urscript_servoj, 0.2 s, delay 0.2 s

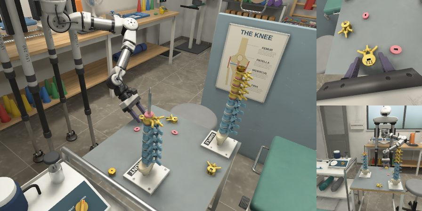R joints -58 85 125 120 162 64 -101, 747 30 741, 68 12 -73, 16 -99 -2, 54. Torso joints 651. Base. Camera 1281 -673 1407, -44 70 -56, 83 56 5
servoj([-1.0054, 1.4848, 2.1836, 2.0882, 2.8359, 1.1134, -1.7688])
rq_move(130)
set_torso([0.651])
set_base([0.000, 0.000, 0.0000])

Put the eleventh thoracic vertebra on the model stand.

servoj([-1.0049, 1.4803, 2.1883, 2.0840, 2.8425, 1.1119, -1.7706])
rq_move(179)
